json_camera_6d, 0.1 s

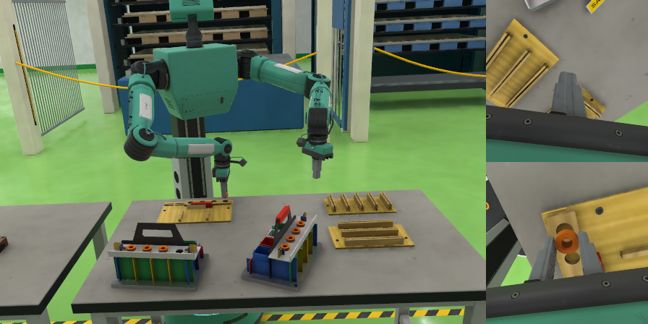R -79 132 1856, 5 94 34, -7 34 -94, 28. L 263 46 1541, 3 94 34, -55 -27 79, 0. Base. Camera 815, -5 -94 -34
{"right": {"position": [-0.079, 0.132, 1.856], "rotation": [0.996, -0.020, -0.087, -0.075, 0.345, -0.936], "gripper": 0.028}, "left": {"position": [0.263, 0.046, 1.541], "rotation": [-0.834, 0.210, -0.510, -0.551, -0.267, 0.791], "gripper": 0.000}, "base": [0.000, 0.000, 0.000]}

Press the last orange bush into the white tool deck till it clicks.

{"right": {"position": [-0.086, 0.111, 1.823], "rotation": [0.996, -0.017, -0.092, -0.080, 0.344, -0.936], "gripper": 0.018}, "left": {"position": [0.263, 0.046, 1.541], "rotation": [-0.834, 0.210, -0.510, -0.551, -0.267, 0.791], "gripper": 0.000}, "base": [0.000, 0.000, 0.000]}
